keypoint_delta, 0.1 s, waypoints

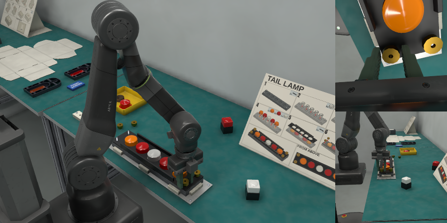R 41 847 844, 0 100 0, 82 0 58, 32. Base. Camera 902, -1 55 83, 100 2 0

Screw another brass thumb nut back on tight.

R500501500509499489489499510 B500500500
